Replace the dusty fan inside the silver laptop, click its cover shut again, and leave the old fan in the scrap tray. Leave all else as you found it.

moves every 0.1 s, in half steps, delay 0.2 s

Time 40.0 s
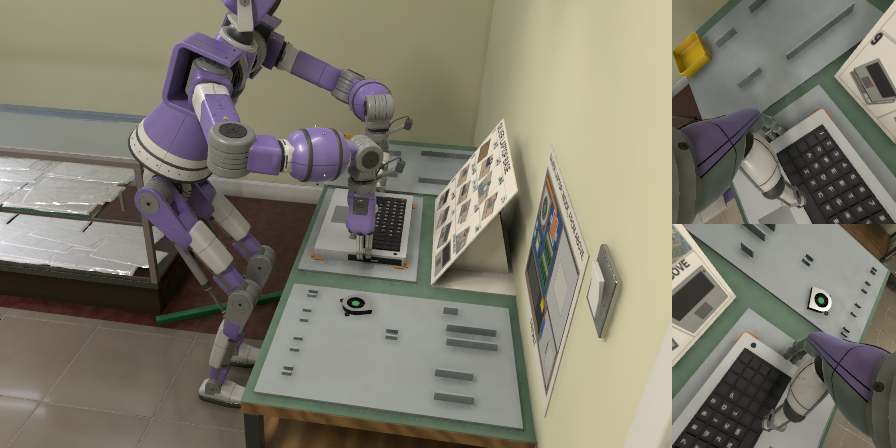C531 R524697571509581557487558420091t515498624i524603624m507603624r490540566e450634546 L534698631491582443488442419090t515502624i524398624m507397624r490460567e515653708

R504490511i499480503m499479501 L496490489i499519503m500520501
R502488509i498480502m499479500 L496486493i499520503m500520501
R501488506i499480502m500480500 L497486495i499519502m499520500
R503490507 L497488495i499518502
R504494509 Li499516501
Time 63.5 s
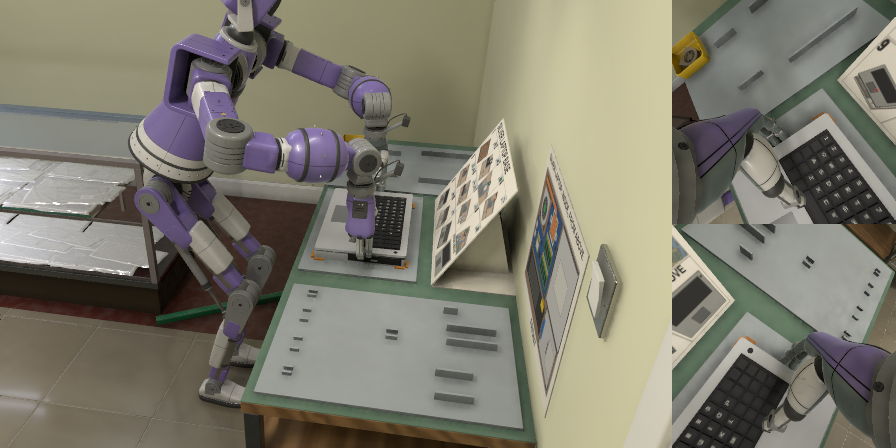C531 R524697568510580559488560421078t515497624i523591626m506590625r490540566e449631545 L534697635492580441486440421078t515502624i524409626m506409625r490460566e516651714

R483482512501502502500i500505500m500505500 L482482488501502502500i500496500m500495500
R488492524i500506499m500506500 L482490479501502502500i500494499m500495500
R496502528e508496502 L488500474
R500510516 L495510485m500498500
R501510506m500501500 L497512493i500499500
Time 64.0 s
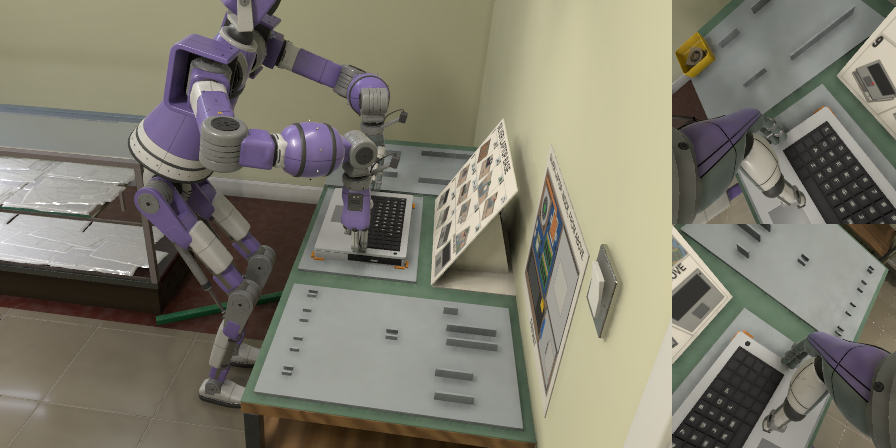C531 R521694572510580560487560421082t515497624i523594626m506594625r490540566e447630544 L531694632491580441487440421081t515502624i524406626m506405625r490460566e516650711

R500510502 L500512498
R500510502 Li500499500
L500508498
Ri501502500 Li500498500
L499508498i500497500m501499500
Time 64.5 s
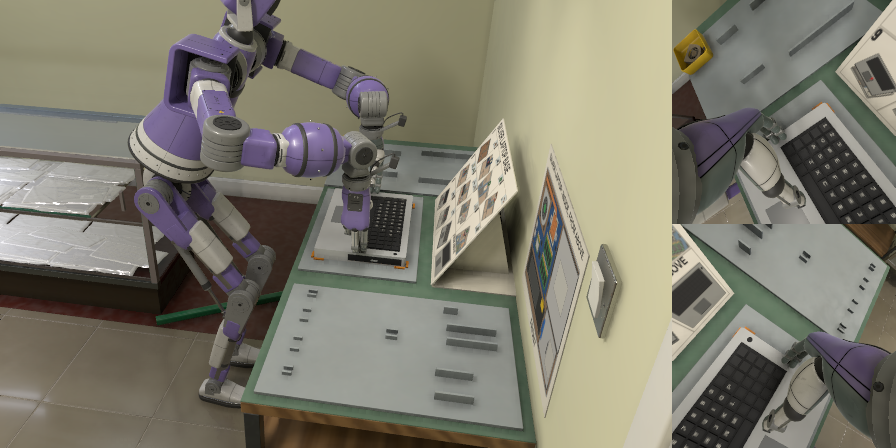C531 R522696573510580559487560421083t515497624i523594626m506595625r490540566e448630544 L531696630491581442486441420082t515502624i523406625m506405625r490460566e515651709

hold
R500502502t500496500i501508499m500505500 L498502500t500503500i501493499m501495500
R496482499t500491499i501514498m500510500 L497482503t500509499i500489499m500488500e506488510
R488460489502498500500t500491499i501515497m500511500 L495460513t500509499i500487498m500485500
R479444477498492501500i500507498m500506500 L487444528502506500500m500492499
R468442468494484501500i499499500 L480444542506514499500i500498499m500499499e511468531
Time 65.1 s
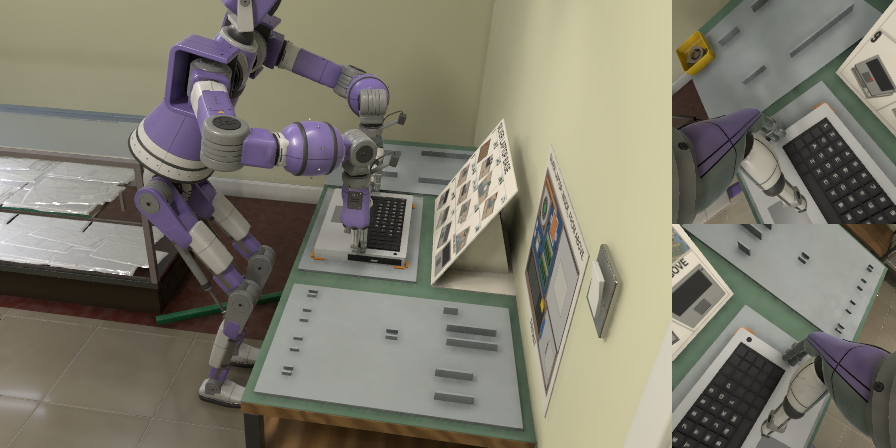C531 R521692572510580559488560421096t515489623i525607624m506604626r490540566e446629544 L530692631491580441487441421096t515510624i524395625m507394626r490460566e517649711

R462454460489478502500 L476454552511522498500i500501500m499503500e513450540
R457462455487476501500 L475462556513526497500e514436544
R454466452487474501500 L471466561513528497500e512430546
R455472455488474499500 L472474559513526497500e508434545
R462476460490478500500 L476476550511522496500e503438538
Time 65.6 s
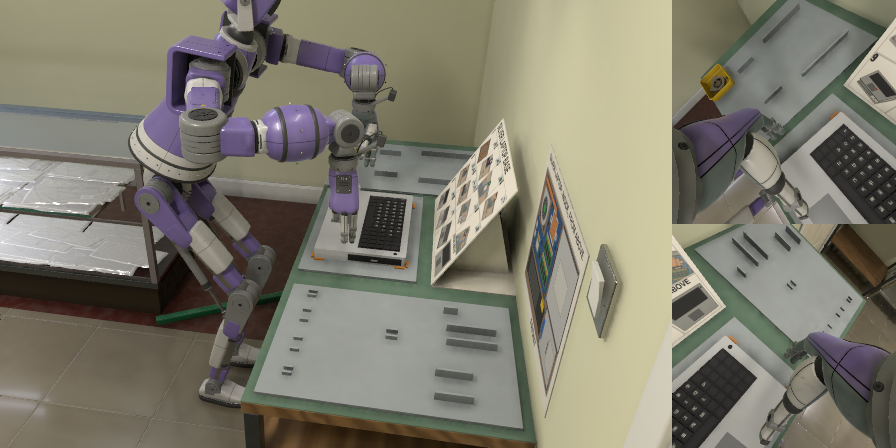C531 R510680561499585552503552415096t515487623i524606624m506606626r490540566e435624542 L523680645483586451470448420096t515512623i524394624m506394625r490460566e520635721

R474484471492486500500 L483482537507516497500e500452527
R487492485496492501500 L491490521e498474516
hold
R500500500
hold
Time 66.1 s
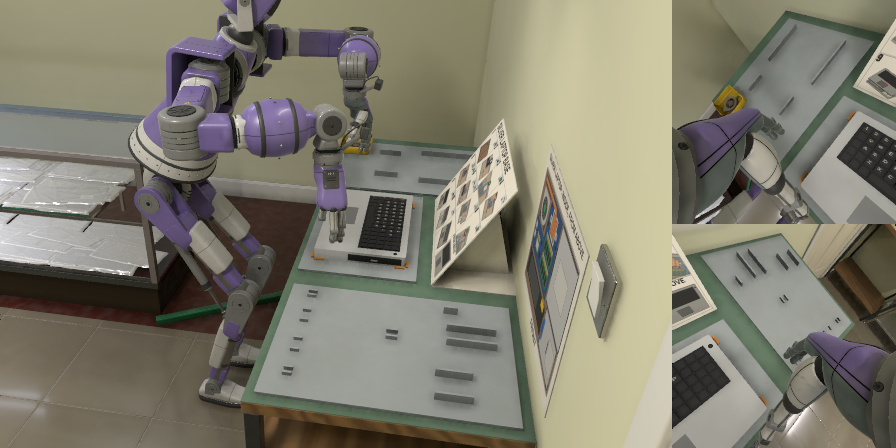C531 R503676554493588546514547413096t515488623i524606624m506606626r490540566e429623541 L519676654480588458459453422096t515512623i524394624m506394625r490460566e520626728

L500500500502500500500
hold
hold
hold
hold
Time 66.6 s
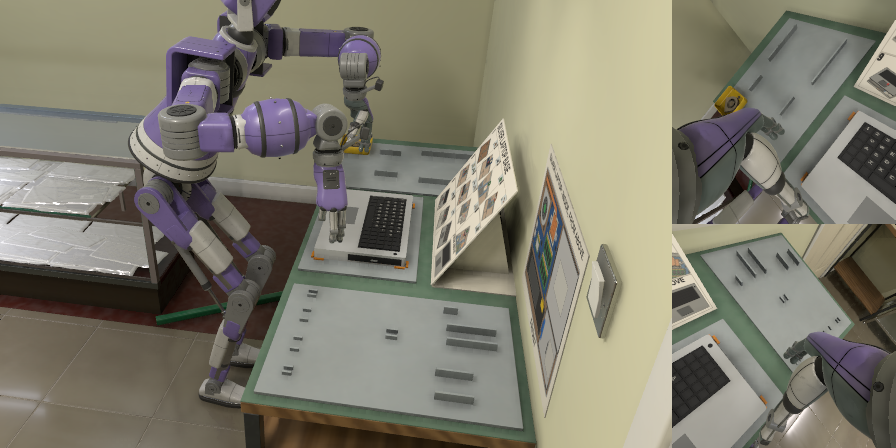C531 R503676554493588546514547413096t515488623i524606624m506606626r490540566e429623541 L519676654479589459459454421096t515512623i524394624m506394625r490460566e520625727

hold
hold
hold
hold
hold
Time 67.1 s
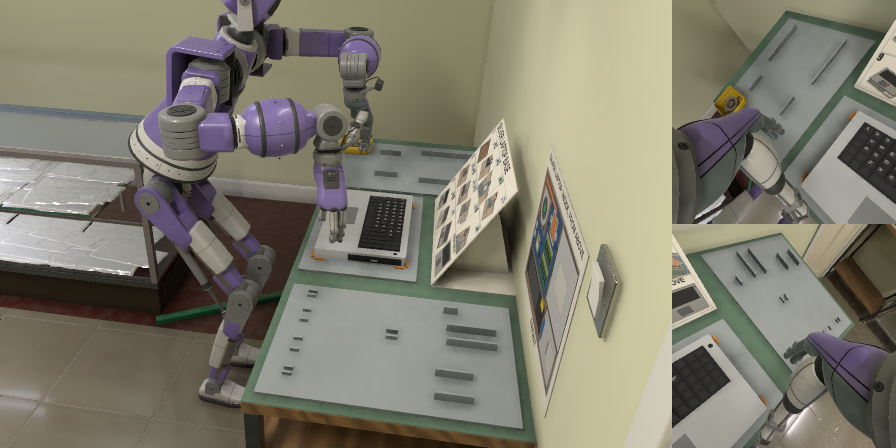C531 R503676554493588546513547413096t515488623i524606624m506606626r490540566e429623541 L519676654479589459459454421096t515512623i524394624m506394625r490460566e520625727

hold
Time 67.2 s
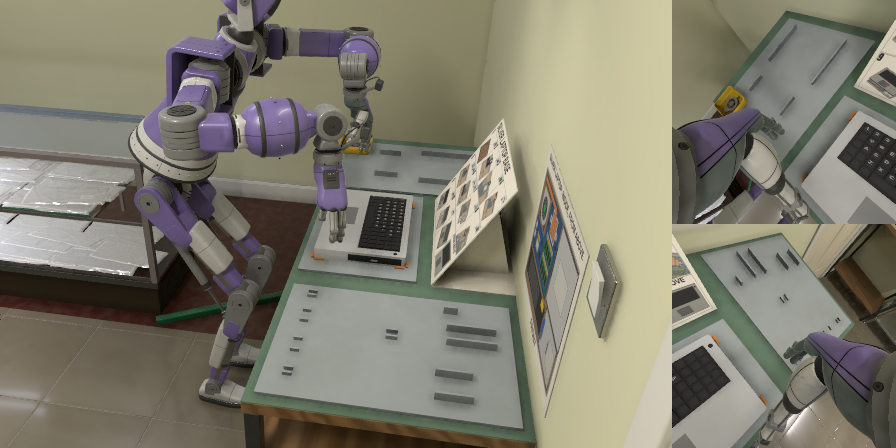C531 R503676554493588546513547413096t515488623i524606624m506606626r490540566e429623541 L519676654479589459459454421096t515512623i524394624m506394625r490460566e520625727

hold
hold
hold
hold
hold
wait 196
done
